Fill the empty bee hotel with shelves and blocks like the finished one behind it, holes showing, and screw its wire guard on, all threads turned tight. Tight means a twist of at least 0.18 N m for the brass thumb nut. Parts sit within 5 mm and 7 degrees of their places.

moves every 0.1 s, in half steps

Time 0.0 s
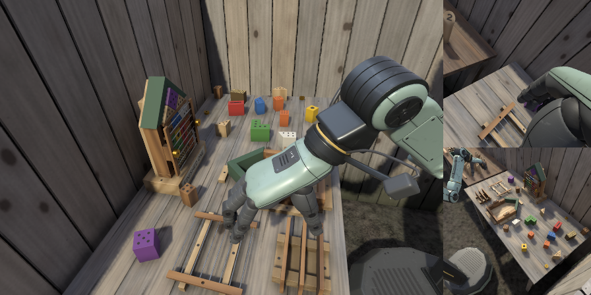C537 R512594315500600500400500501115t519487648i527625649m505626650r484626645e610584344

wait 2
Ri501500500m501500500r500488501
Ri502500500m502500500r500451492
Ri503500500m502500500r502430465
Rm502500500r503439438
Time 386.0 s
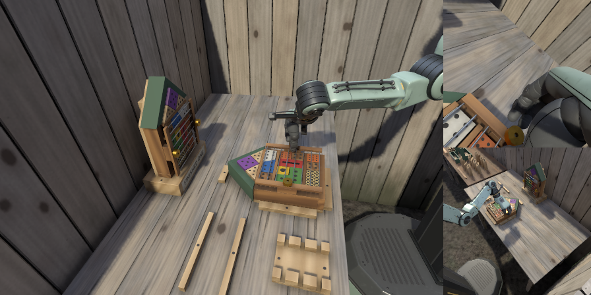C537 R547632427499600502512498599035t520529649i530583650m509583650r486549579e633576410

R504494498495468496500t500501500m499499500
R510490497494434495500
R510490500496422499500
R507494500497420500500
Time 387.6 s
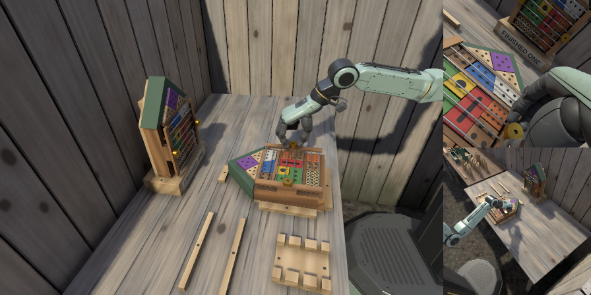C537 R549632427501600499402502519021t520538649i531578650m508578650r486549580e664584419

R498502499502518501500t501510496m499491497
R498504499502540501500t501511496i499493498
R500504500502550501500t502515495i499493498m500492496r500500497
R500502500502552501500t504517495i499493498m500491496r500500497
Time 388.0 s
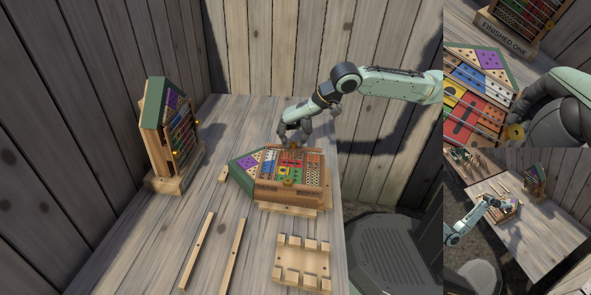C537 R548632426500600499409500542018t516539648i531574649m508576650r486549575e663584418

R500502503501550498500t506517495r500500497
R500502503501550498500t508517495i498493498m499489496r500501497
R500502503501550498500t510517495r500501497
R498500499500550500500i498492498r500501497
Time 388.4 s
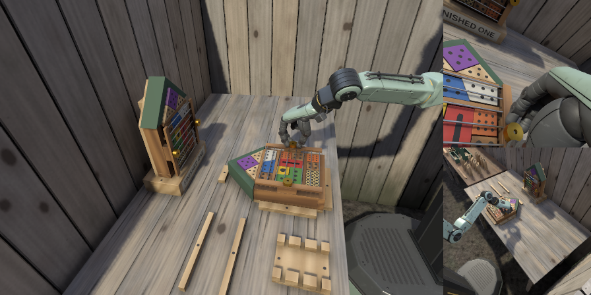C537 R548632427500600500431500572016t514539647i531575650m508574649r486550571e658583416

R498500499500550500500t511517495m500493497r500501497
R498502499501550498500
R498502499500550497500t513517495i497490497m500494498r500501498
R499502502500550497500
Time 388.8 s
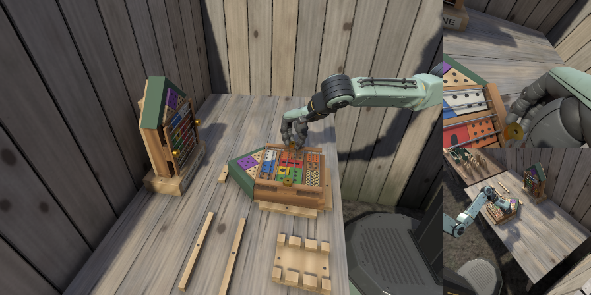C537 R548632426500600500462500593016t517539648i532574650m508575649r486551568e649581414

R502502501500550500500
R503502502500550500500
R500500500498550499500
R497500500500550497500
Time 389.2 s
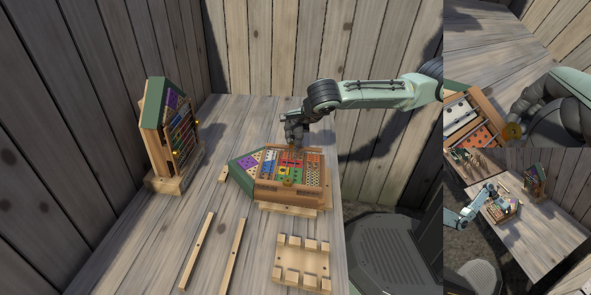C537 R549632426499600500499500600016t516539648i531575650m508572649r486551567e638578411

R496500502500538497500t512517495r500501500
hold
hold
R499500502t513517495m500496498
